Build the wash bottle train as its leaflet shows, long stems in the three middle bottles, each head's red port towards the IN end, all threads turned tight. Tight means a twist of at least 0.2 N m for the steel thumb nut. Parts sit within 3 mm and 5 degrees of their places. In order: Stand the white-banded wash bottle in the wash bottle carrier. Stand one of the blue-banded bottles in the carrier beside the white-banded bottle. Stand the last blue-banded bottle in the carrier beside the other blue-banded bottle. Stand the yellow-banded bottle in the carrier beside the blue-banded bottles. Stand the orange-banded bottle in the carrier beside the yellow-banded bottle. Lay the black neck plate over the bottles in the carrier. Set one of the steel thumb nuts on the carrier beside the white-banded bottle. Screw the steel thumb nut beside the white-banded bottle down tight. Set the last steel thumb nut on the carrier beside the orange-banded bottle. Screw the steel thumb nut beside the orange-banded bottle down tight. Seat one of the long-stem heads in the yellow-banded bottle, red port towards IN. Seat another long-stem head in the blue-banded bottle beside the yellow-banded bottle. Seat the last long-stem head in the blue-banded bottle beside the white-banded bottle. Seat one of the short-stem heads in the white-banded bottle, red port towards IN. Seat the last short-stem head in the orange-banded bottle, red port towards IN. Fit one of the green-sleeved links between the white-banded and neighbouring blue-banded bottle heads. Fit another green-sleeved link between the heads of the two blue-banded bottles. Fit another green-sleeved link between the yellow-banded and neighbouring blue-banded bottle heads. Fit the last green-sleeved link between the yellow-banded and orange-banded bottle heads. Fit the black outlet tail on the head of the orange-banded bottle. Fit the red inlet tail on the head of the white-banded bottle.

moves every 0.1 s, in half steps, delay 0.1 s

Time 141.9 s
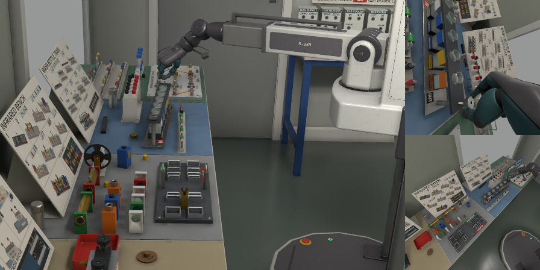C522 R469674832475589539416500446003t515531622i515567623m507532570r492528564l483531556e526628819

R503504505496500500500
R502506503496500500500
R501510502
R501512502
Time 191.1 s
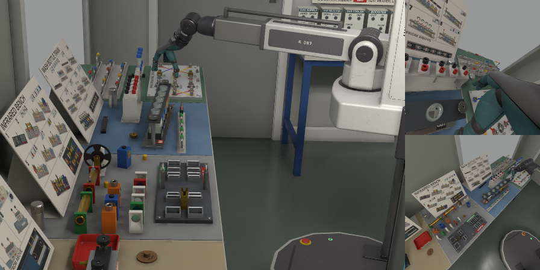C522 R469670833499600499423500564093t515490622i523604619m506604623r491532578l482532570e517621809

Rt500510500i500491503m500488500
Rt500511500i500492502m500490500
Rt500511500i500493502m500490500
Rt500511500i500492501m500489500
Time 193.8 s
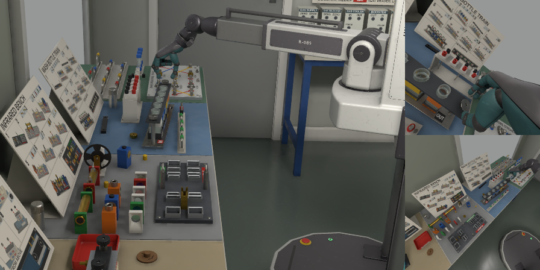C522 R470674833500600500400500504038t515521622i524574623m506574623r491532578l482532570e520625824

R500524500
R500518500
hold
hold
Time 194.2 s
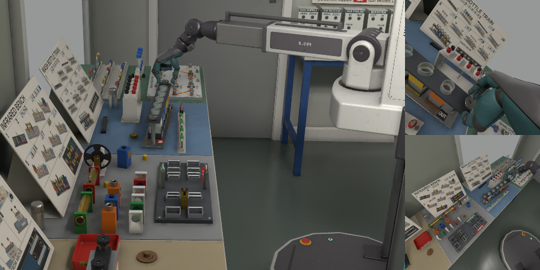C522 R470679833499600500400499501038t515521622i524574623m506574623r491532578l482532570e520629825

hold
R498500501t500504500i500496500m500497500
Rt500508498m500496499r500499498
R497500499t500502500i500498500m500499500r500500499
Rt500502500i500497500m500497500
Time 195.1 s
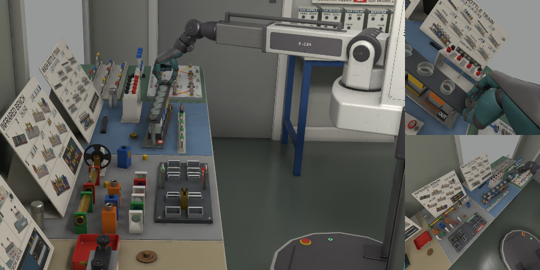C522 R470679833499600500400499501024t515528622i524566623m506567623r491532578l482532570e520629825

Ri500498500
Rt500503499i500498500m500499500
Rt501514496i499494499m500495498r500499497l500500499
Rt502524491i498488497m500490495r500499496l501499496
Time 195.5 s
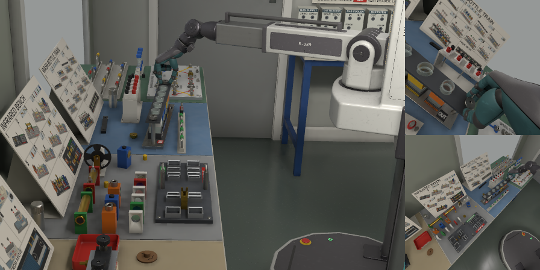C522 R470679833499600500400499501021t515528623i524564623m506564624r491532578l482532570e520629825

Rt503528488i497485496m500487493
Rr500499496l502499496
R500500500500512500500t504524490i498486496m499488495r500499496l502500496
R500500500500532500500t504519493i498488497m499490496r500499496l501500496
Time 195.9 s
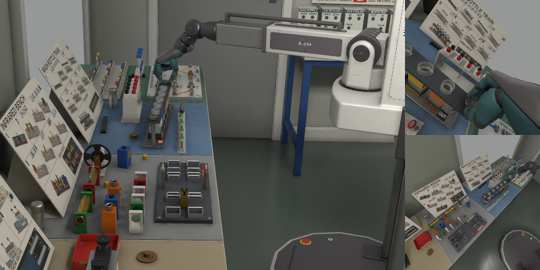C522 R470679833499600499400499502018t514530622i524563623m507563622r491531574l483531565e520629825

R500500500500548500500r500499496l501499496
R498500501500554500500i498489497r500499496l500499496
R499500503502556499500t506521492m499488495r500499496l500500496
R500500504502556499500t506523491i498489497m499486494r500499496
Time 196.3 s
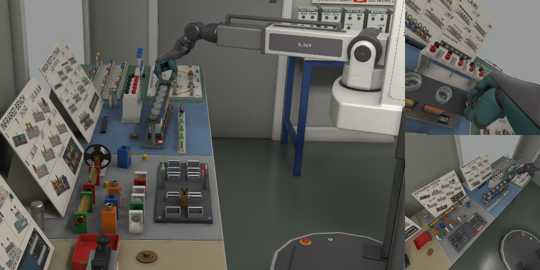C522 R470679832499600499406499535017t513530622i524561623m506565623r491529570l484530560e520629817

R502500503500558500500t508526490i498489497m499484494r500500496
R502500503500558500500t509527489i497488497m500483493r500500496l500500499
R499500503502550499500m500484493r500500496
R499500503502534499500t511525489i496487496r500500496
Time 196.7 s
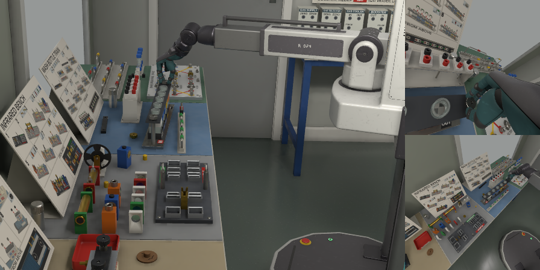C522 R470679832499600500428499569015t510532621i525561623m506564623r492529566l483531557e517629808

R502500503500524500500
R502500503499520498500t515526488
R502500503499520498500
R502500503500520500500
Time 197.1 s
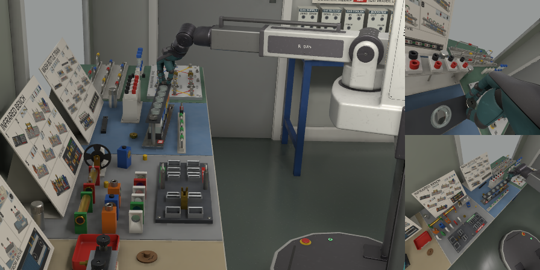C522 R469679832499600500440499580015t509532621i525560622m506565623r492529564l483531556e514629804

R502500503500520500500t516526488m499483492
R502500503499522498500
R503500505499522498500
R501500502500496500500
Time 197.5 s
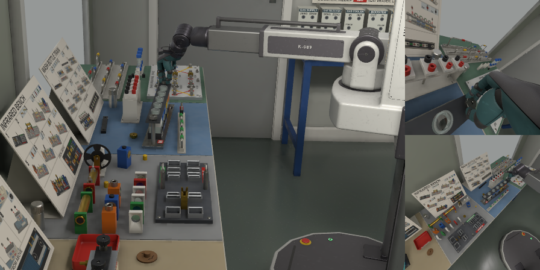C522 R469679832499600500452499588016t510532621i525560622m506565623r492529564l483531556e511629802

Rt516527488i496487496m499482492
R501500502
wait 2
Rt511519492i497490497m500487495r500500499
R499498503t503506499i499497500m500496499
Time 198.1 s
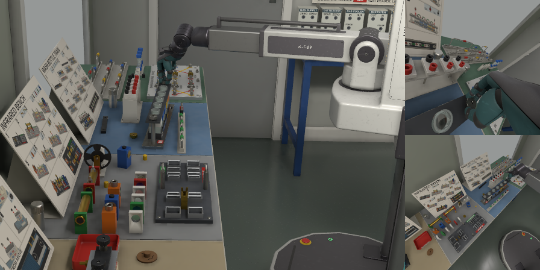C522 R469679832499600501448499586016t513531622i525561622m505565623r492529564l483531556e512629802

Rt500499500i500501500m500501500r499500500l500500499
R501498502r499500500l500500499
Rt501500500i500501500m500501500r500500499l500500501
Rt501500500i500501500r501500500l500500501
R501500502500500500500t501497499i500506500m500503499
Rt502493499i500509499m500507499r500500503l501499504
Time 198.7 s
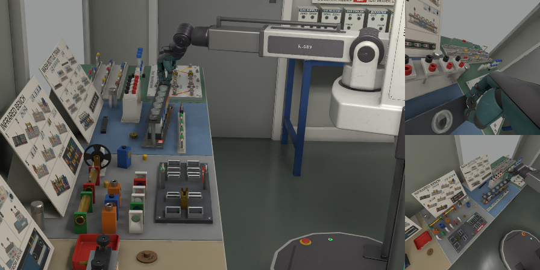C522 R469679832499600500449499586021t512529622i526563623m505567624r492529565l482531556e511629802

Rt502492500i500512499m501508499r500499506l500500504
R498500501t502495500i498507499m501505500r499501509l500501507
Ri498502500m501500500l500501506
Rt501500500r499503507l500501507
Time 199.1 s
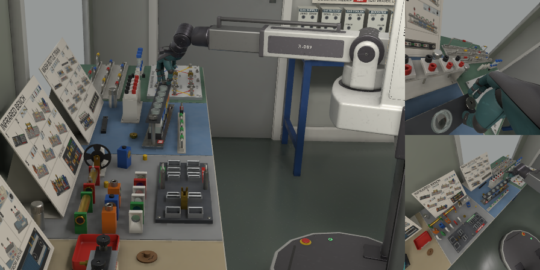C522 R469679832499600500449499586038t514522621i525574622m506575623r492529572l482531562e512629802

Rl500501507
R499490503r500501503l500501502
R498472501t500499500i500501500m500501500l500501502
R489464505500490500500t500495500i500505500m500505500l500501502
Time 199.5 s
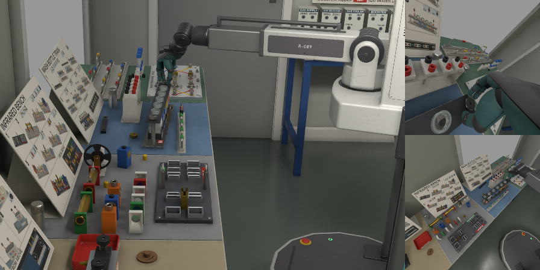C522 R469677832499600500449499586036t515522622i524573623m506573623r491531577l482532568e511628802

R473466510500476500500t500493500i500507500m500507500l500500503
R458476516500460500500l500500502
R444484517500446500500
R438490519500438500500
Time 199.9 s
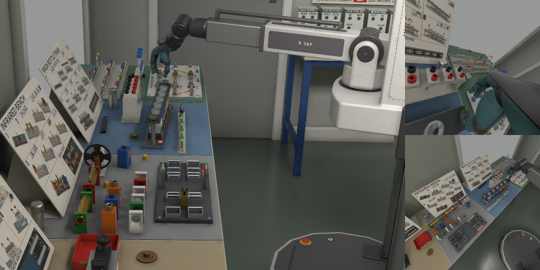C522 R463671834499600500432499573049t515516621i524579623m506580623r491531578l482532570e509623807

R436492522499434503500
R436492522499434503500
R436490522501434502500
R439492520500438500500
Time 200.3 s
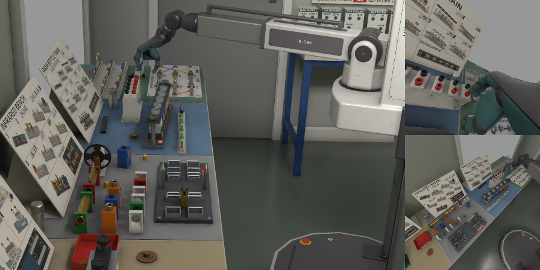C522 R450669838499600500406499534050t515515622i524580623m506580623r491531578l482532570e502621820

R444496517498442501500
R458508513498458501500
R473520510498478501500
R486520504498492501500
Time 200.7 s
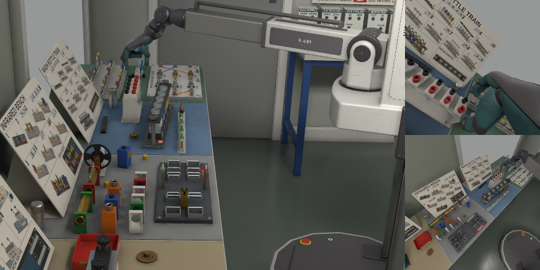C522 R440669841499600500400499499050t515515622i524580623m506580623r491531578l482532570e491620834

R496510500
hold
R501500502
hold
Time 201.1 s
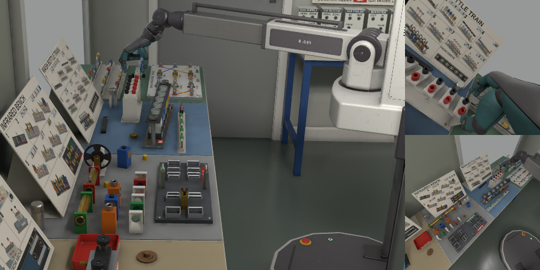C522 R439671842499600500400499498050t515515622i524580623m506580623r491531578l482532570e489623835

hold
R500514500502500499500
R501526497
R499530498502500499500
R500526500
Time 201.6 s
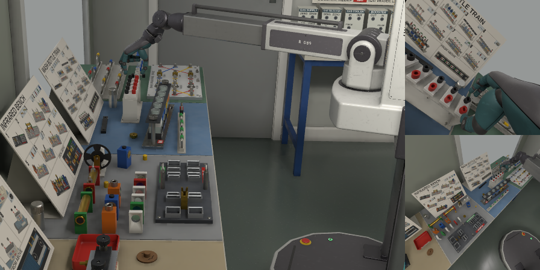C522 R439674842499600500400499498050t515515622i524580623m506580623r491531578l482532570e489625835

hold
R500504500
hold
Rt500502500i500496500m500497500
Rt500503500i500494500m500495500
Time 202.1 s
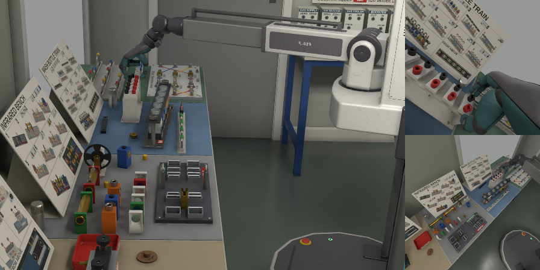C522 R439678841499600501400499498050t515515622i524580623m506580623r491531578l482532570e489628834

hold
Rt500503500i500495500m500495500
Ri500496500m500495500
Rt500502500i500496500m500495500
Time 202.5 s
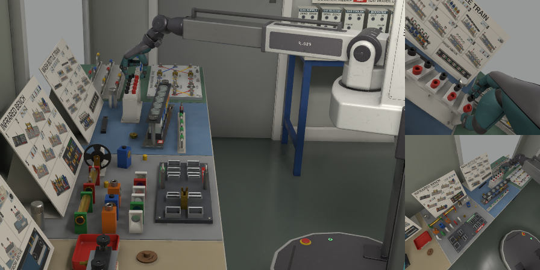C522 R439678841499600501400499498041t515518622i524574623m506575623r491531578l482532570e489628834

Rt500503500i500496500m500495500
Rt500504500i500501500m500501500
R501500502t500504500
Rt500501500i500499500m500498500
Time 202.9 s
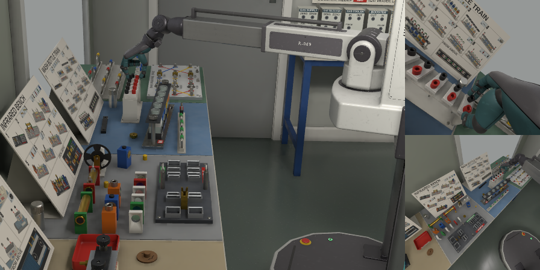C522 R438678841499600501400499498036t515520622i524571623m506572623r491531578l482532570e489628834

Rt500504500i499495500m500494499r500500498l501500500
Rt500507498i499492499m500492498r500499496l501499496
Ri499494499
Rt501509498i500494499m500493498r500499496l502499496
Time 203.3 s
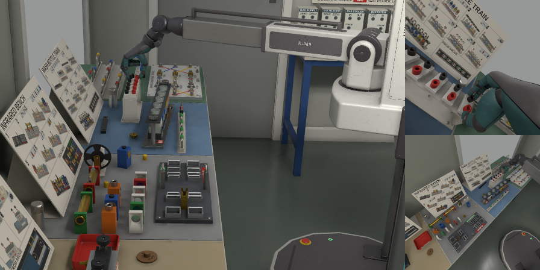C522 R439678841499600501400499498034t515522622i524570623m506571623r491531576l483531567e489628835

Rr500499496l502500496
Rr500499496l501500496
Rr500499496l501499496
R501490502r500499496l500499496
R500474500r500499496
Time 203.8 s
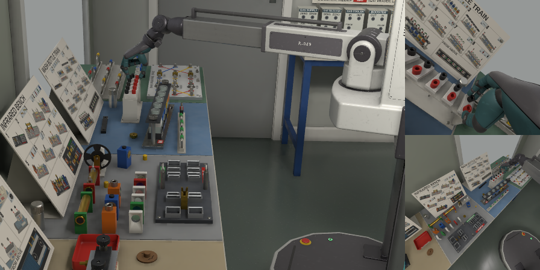C522 R439678841499600501400499498033t515522622i524570623m506570623r492529572l484531562e489628835

R500448500
R500422500t500509498r500499496l500501498
R500402500
R500394500
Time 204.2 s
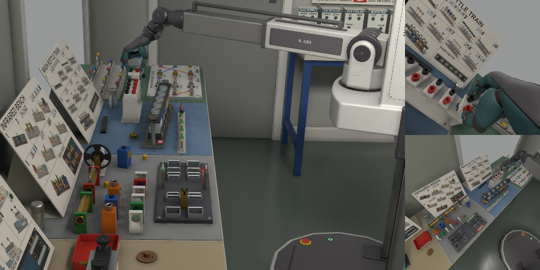C522 R439668841499600501400499498033t515522622i524570623m506570623r492528568l483530558e489619834

R502406496500504500500r500500497
R508430490500510500500
R518458476500524500500
R527480461500542500500
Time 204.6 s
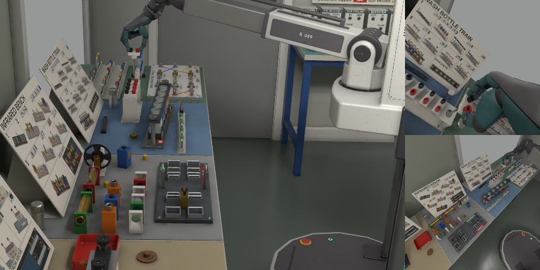C522 R440649840499600501400499501033t515522622i524569623m506570623r492528565l483531557e490603833

R533494452500556500500
R536498448500562500500
R538500449500564500500
R538500449500564500500
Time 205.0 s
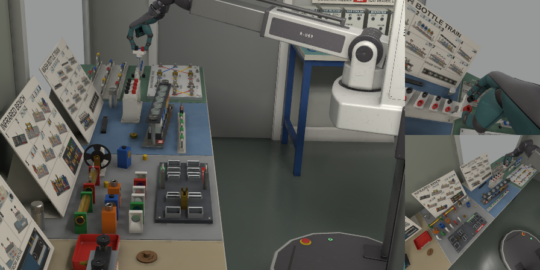C522 R446646831499600501407499537033t515522622i524569623m506570623r492528565l483531557e497601815

R537500447500564500500
R537500447502564499500
R537500447502564499500
R537500447499564498500
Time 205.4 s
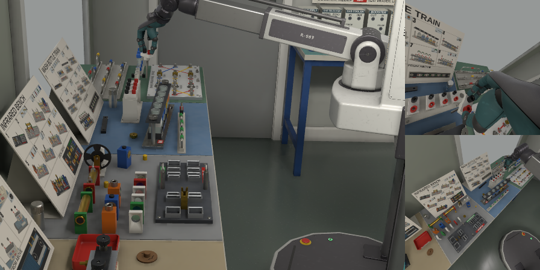C522 R454646820499600501434499575033t515522622i524569623m507570623r492528565l483531557e500601795

R538500449499562498500
R538500449499562498500
R537502450501562497500t502510498i498495499m500495499r500501498
R532504453501558497500
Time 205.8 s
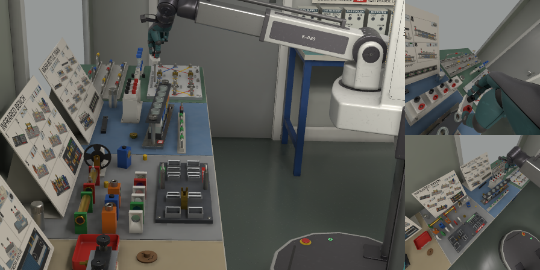C522 R462646808498600501474499596033t515522622i524569623m507570623r492528565l483531557e499601779

R525512465499544498500
R515522479498524497500
R508522490498508497500
R503512498t500508499i500496500
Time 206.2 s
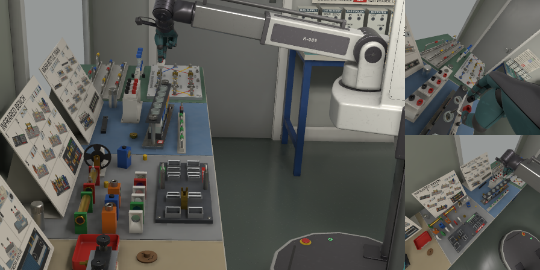C522 R468648801499600501505499600033t516521622i523570623m507570623r492528565l483531557e495603771

Rt500507499m500496499r500501499l501500502
Rr500501500l501500503
Rl500500504
Rr499500500
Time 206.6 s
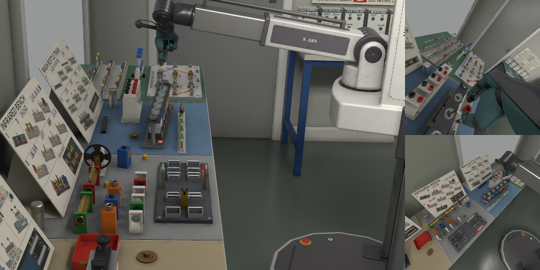C522 R468649800500600501506499600034t516521622i524570623m507570623r492529566l483531558e495604770

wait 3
R497508507498500501500
R495520508496500500500
R497538507
R499554503
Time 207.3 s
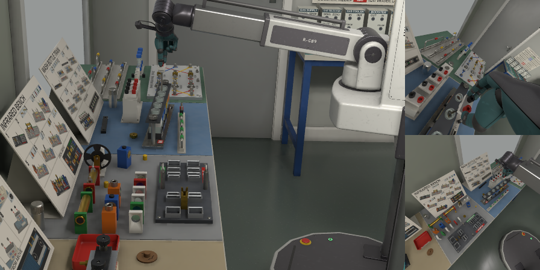C522 R468651801499600500506500600034t516521622i524570623m507570623r492529567l482531559e495605771

R501564502
R501564502t499508498
R499554503t499509498m500495499l501500501
R501542502t500510498i499495499r500500497l501500500
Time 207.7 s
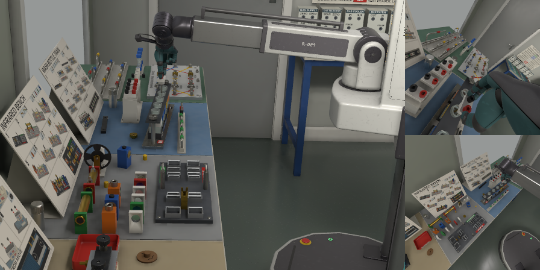C522 R468664801499600499505501600034t516521622i524570623m507570623r492529567l482531559e495616772

R500528500l501500499
R500522500
R499518503r500500497l501500499
R499516503t501507499i499497500m500496499r500500498l501500500
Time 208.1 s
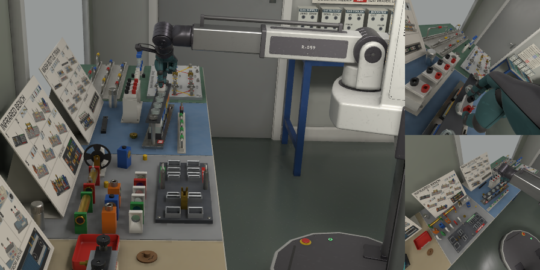C522 R468671801500600499505501600033t515521622i524569623m507570623r492529565l483531558e495622772

R499510503r500501499l501500502
Rr500501501
Rl501500503
hold
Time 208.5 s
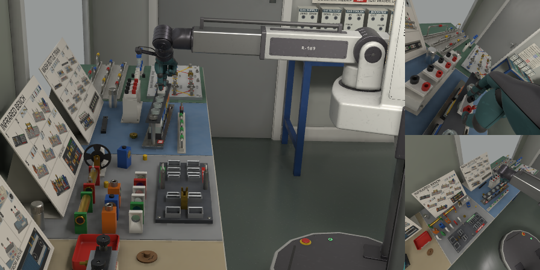C522 R468673801499600499505501600034t515521622i524569623m507570623r492530566l483531559e495624772

Rt501506499i500498499m500497499
Rt500502500i500499500m500499500l500500499
Rt500499500i500501500m500501500
hold
Rt500499500i500501500m500501500
Rt500499500i500501500m500501500
Rt500497500i500503500m500503500
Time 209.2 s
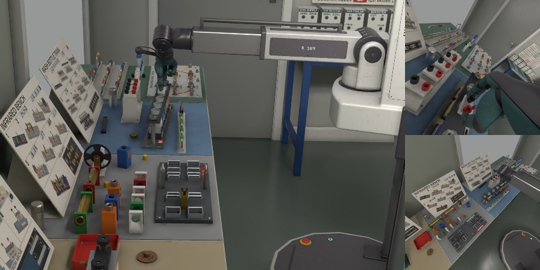C522 R468673801499600499505501600037t514519622i524571623m507572624r492530566l483531558e495624772

Rt500496500i500506500m500506500r500500503l500500503
Ri500506500r499500507l500499505
Rt501500500m500503500r499501506l500501508
R498498501t501502500i500501500r499502505l500501505
R498486501r500501503l500501504
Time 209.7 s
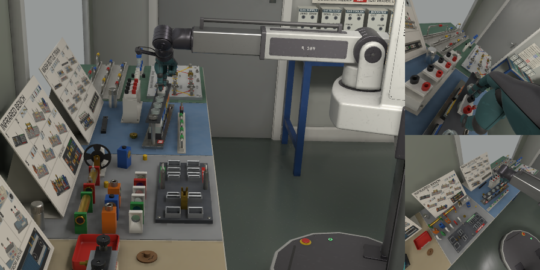C522 R468673801499600499505501600046t515516622i524577623m507577624r492530572l482530563e495624772

R499472503t500502500i500499500m500499500r500501503
R494466506500492500500t500498500i500502500m500502500l500501502
R486470511500482500500t500497500i500503500m500503500r500500502l500501502
R476482518500466500500r500500502l500501502
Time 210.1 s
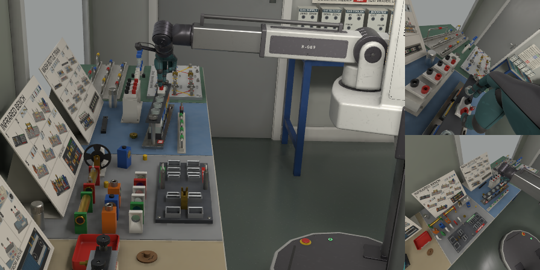C522 R467669801499600499504501600044t515518622i524577623m507577624r492531576l482531567e495620772

R469494522500452500500m500501499l500501503
R466500525500442500500l500501503
R464502526500438500500
R464502526498436501500
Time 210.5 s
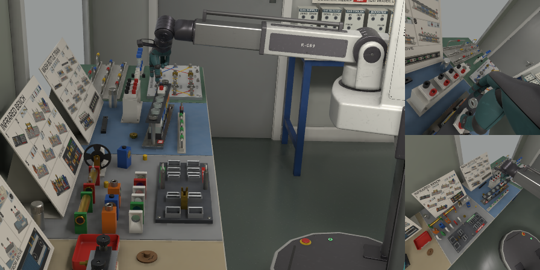C522 R461666805501600499472501596050t515515622i524580623m507580623r492531578l482532570e497618777

R464502526499436503500
R464502526499436503500
R462502527499436503500
R462502527498436501500
